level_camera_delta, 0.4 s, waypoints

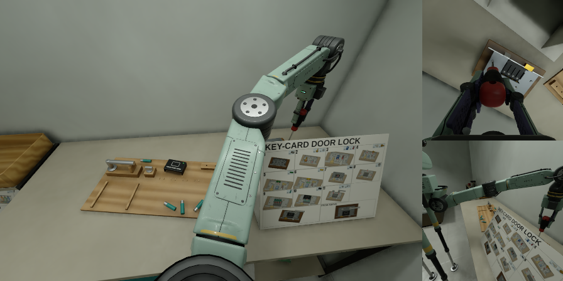R 350 369 558, 0 100 0, -78 0 -63, 30. Base. Camera 1355, 0 66 75, 100 0 0

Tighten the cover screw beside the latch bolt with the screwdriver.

R498499497499388500491 B500500500
